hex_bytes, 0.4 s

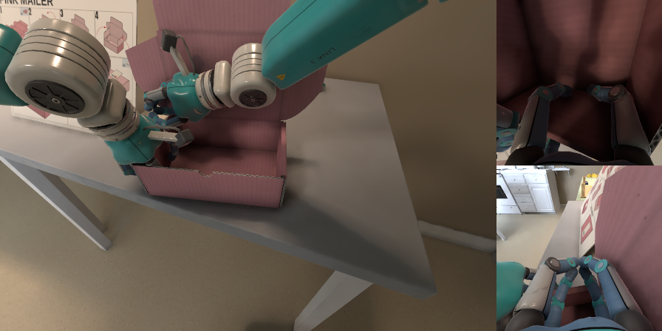R -184 191 363, -90 36 25, 44 67 60, 4, tips 0 -9 123, 9 0 124, 0 9 123, -12 0 123. L -174 269 290, 4 93 37, 60 28 -75, 34, tips 0 25 123, 23 0 123, 0 -23 123, -23 0 123. Base. Head 2 44. Camera 1097, 0 69 72, 100 0 0

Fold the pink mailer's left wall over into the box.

81E7EC7CB800800800FFF80082D7E37BF8007C08007DA7D48468007DD800800800800800800BC08007F3801800800800800800800800800800800800800800800
